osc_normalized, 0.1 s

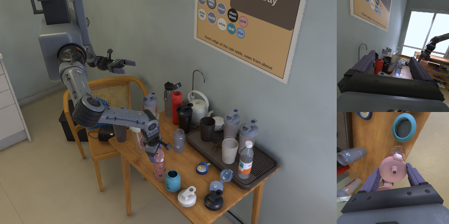R 366 -433 187, 14 23 -96, -52 -81 -27, 71. L 312 147 352, 70 -70 18, -71 -71 0, 94. Base. Camera 194 -1639 1410, 15 77 -62, 98 -21 -2

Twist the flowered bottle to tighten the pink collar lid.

[0.008, -0.007, -0.038, 0.000, 0.000, 0.000, -0.29, 0.000, 0.000, 0.000, 0.000, 0.000, 0.000, -0.99, 0.000, 0.000, 0.000]
